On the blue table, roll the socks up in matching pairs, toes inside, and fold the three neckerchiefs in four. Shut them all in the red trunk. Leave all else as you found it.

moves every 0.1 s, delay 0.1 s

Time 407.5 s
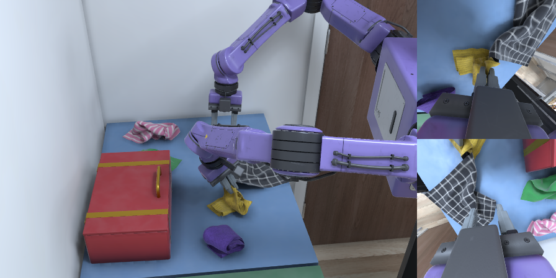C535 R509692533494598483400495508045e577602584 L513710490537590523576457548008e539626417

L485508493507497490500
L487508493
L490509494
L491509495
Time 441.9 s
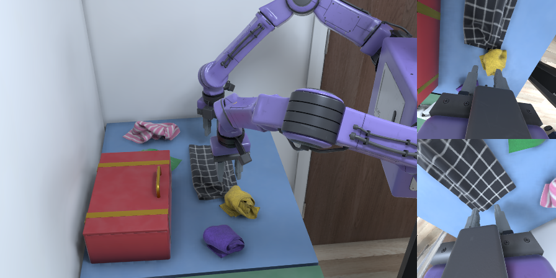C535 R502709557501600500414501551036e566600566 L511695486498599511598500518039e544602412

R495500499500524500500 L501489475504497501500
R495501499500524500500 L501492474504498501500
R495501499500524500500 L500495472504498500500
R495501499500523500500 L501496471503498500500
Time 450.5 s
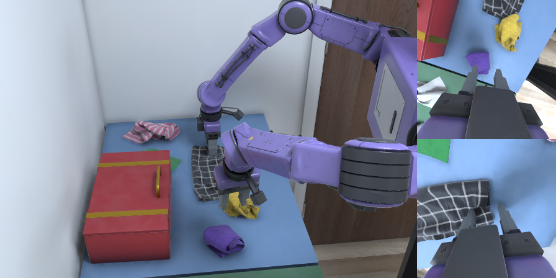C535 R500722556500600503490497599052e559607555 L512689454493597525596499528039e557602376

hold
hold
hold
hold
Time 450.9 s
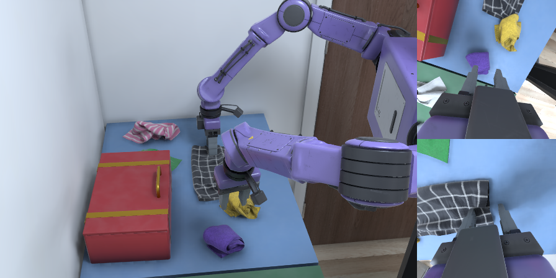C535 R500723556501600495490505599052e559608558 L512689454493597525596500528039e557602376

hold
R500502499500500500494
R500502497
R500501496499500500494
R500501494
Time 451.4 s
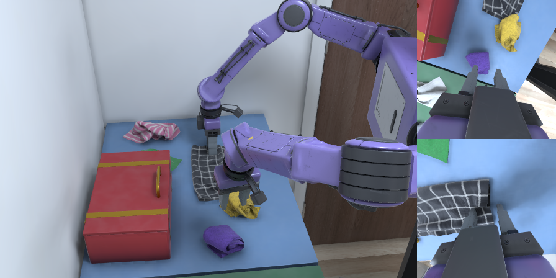C535 R500723556500600496490504599041e559608558 L512689454493597525596499528039e557602376

R500501494499500499492
R500501493
R501501494499500500491
R501501494499500500490
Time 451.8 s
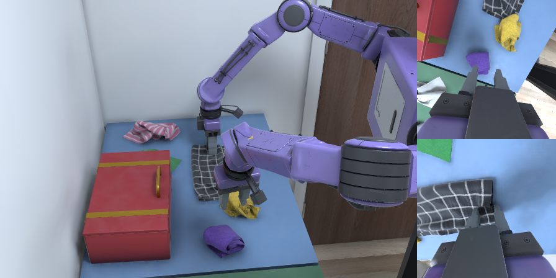C535 R500723555501600495490505599025e559608557 L512689454493597525596499528039e557602376

R501501495499500500495
R500502495
R500502495500500500493
R500502494
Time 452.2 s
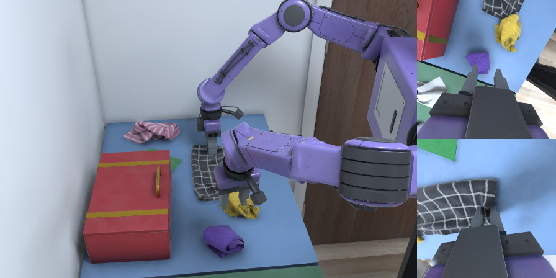C535 R501723553501600494490506599012e559608557 L512689454493597525596499528039e557602376

R501502495499500500496
R501501494
hold
hold
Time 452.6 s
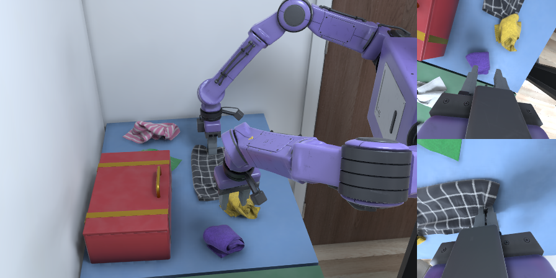C535 R501723551501600493490507599007e559608556 L512689454493597525596499528039e557602376

hold
hold
hold
R500502499500500500495
hold
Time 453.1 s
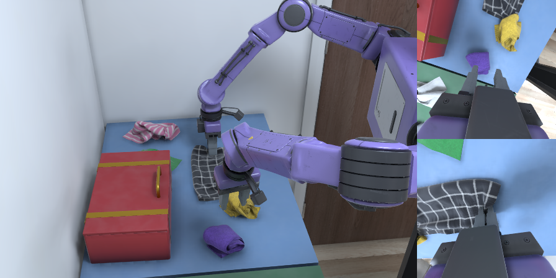C535 R501723551501600493490507599007e559608556 L512689454493597525596499528039e557602376

hold
hold
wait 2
Re501502505
Re503505515
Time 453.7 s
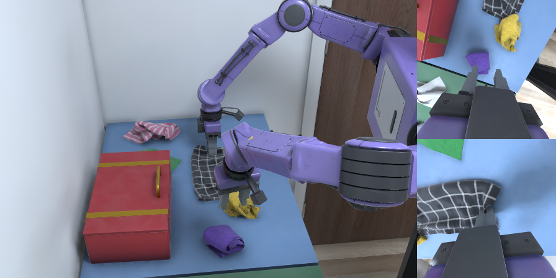C535 R501723551501600493490507599003e559608557 L512689454493597525596499528039e557602376

Re505509524
R501502500e507513531
Re509515533
Re509519533
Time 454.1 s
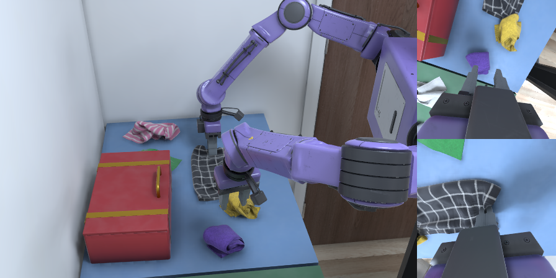C535 R501723551501600493490507599003e561611565 L512689454493597525596499528039e557602376

Re510521532
Re510525531
Re511528530
Re512530528
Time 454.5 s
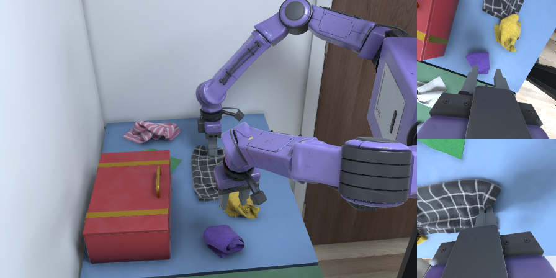C535 R501723550501600493490507599003e564617575 L512688454493597525596499528039e557602376

R500501501501500500500e512532525
R500494499502500500500
R500485496504500500500
R500476493505500501500
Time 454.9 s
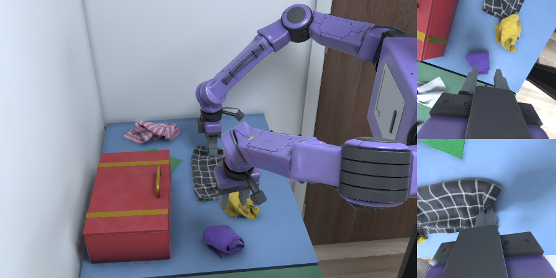C535 R501722550501600494490506599003e567624581 L512689454493597525596499528039e557602376

R500471490506499501500
R501472487507499501500
R501476485507500500500
R501480484507500500500
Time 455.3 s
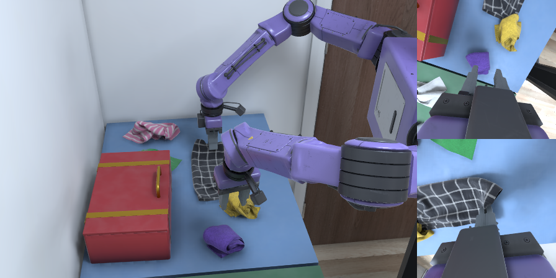C535 R501713546500600501489499599003e567617579 L512689454493597525596499528039e557602376

R502482483507500500500
R502482483508500501500
R502482482508500501500
R501484480508500501500
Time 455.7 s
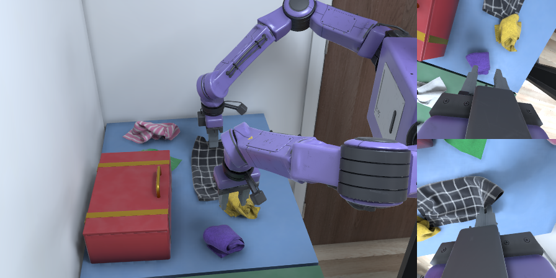C535 R502708542499600508489492599003e566613575 L512689454493597525596499528039e557602376

R502488478507500500500e492491480
R502491477507500500500
R502492476507500501500
R502492476508500501500
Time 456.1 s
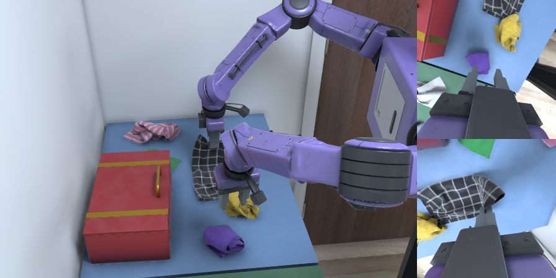C535 R502704534499599517490483598003e563608567 L512689454493597525596499528039e557602376

R502493475508500501500
R502496475508500501500
R502501475508500501500
R502505476508500501500e491503471
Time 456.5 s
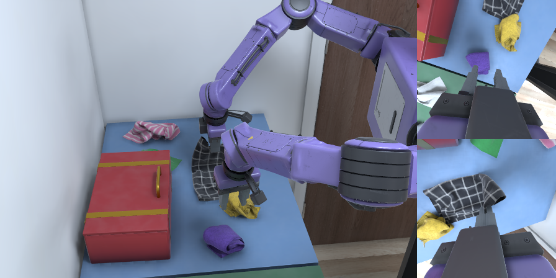C535 R503702526498597526490474596003e560606558 L512689454493597525596499528039e557602376

R502506476508500501500
R502507475508500501500
R502507475508499501500
R502509477508500501500
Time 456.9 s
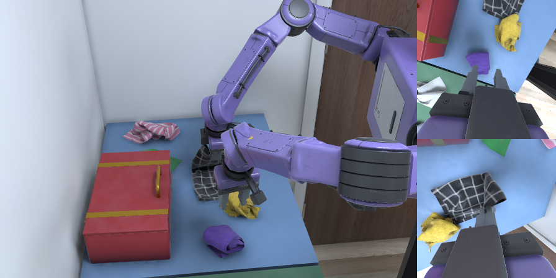C535 R503704518497594534490466593003e557607548 L512689454493597525596499528039e557602376

R502512479507500501500
R502514482507500501500
R501514483507500501500
R501515483506499501500e496516475
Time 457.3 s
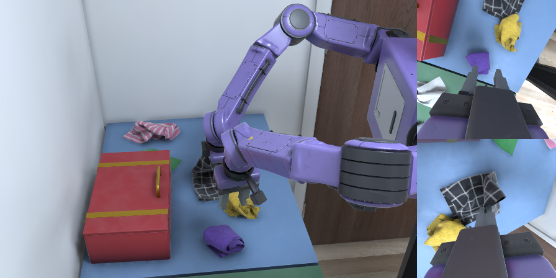C535 R504708512496591542490458590003e556611538 L512689454493597525596499528039e557602376

R501515482506500501500e496521479
R501515485505500501500e497520484
R502515488505500501500
R501515491
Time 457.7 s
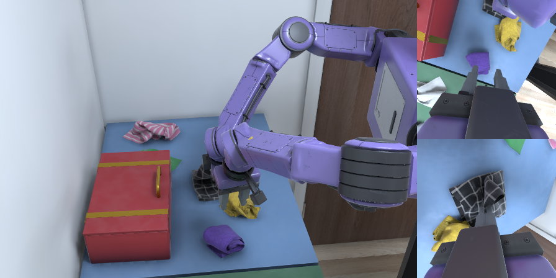C535 R504713507495588547491453588003e554617532 L512689454493597525596499528039e557602376

R501514492503499500500
R500510494502500500500
R501506496
R501503499501500501500
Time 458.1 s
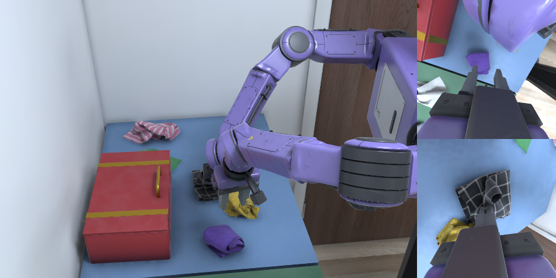C535 R505717505495587549491450586003e554621528 L512689454493597525596499528039e557602376

hold
R500500500
hold
hold
R500501498499500499500
